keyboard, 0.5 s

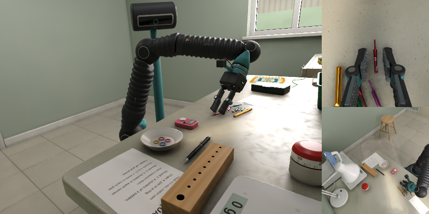R 180 240 657, -55 74 -40, -59 0 81, 22. Camera 261, -2 32 95, 100 8 0

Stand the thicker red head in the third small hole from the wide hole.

> f2 x22
